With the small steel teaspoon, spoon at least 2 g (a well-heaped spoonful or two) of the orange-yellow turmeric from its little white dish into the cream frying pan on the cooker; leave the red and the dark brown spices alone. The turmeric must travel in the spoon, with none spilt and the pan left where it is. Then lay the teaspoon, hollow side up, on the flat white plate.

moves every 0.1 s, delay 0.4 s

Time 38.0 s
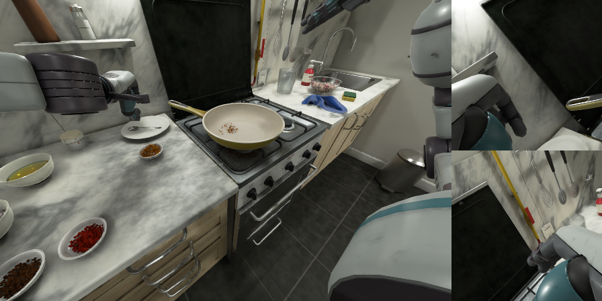C539 R562496394420557520528505596119t521486652i530630654m506630655e646562319 L427550367483585550519553417012t524464633i526419635m509446593e371494228

done
